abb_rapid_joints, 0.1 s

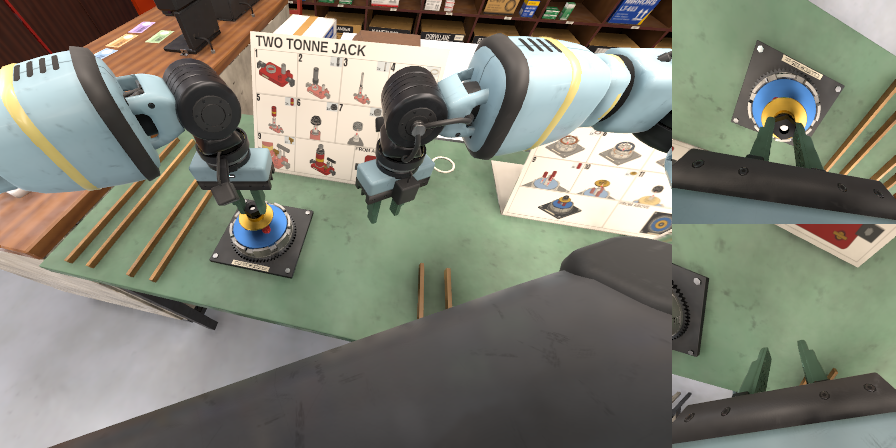R joints 127 47 -98 120 -89 84 -113, 443 -192 99, -1 1 -100, 10 -100 -1, 38. L joints 126 18 -97 91 94 -84 -125, 524 45 107, 0 0 -100, 30 95 0, 26. Torso joints 341. Base. Camera 204 -21 478, 53 -17 -83, -30 -95 0
T_ROB_R: MoveAbsJ [126.5,46.9,-98.5,119.5,-88.7,84.0,-113.3], vmax, fine, tool0;
T_ROB_R: g_MoveTo 38.2;
T_ROB_L: MoveAbsJ [125.8,18.2,-96.7,90.7,93.6,-84.4,-125.4], vmax, fine, tool0;
T_ROB_L: g_MoveTo 26.4;
Set_torso [340.6];
Set_base [0.0,0.0,0.0];

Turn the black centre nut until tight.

T_ROB_R: MoveAbsJ [126.5,47.0,-98.5,119.7,-88.7,84.0,-113.2], vmax, fine, tool0;
T_ROB_L: MoveAbsJ [125.4,18.5,-96.6,91.5,93.4,-84.3,-151.4], vmax, fine, tool0;
T_ROB_L: g_MoveTo 15.4;
Set_base [0.0,-0.2,0.0];
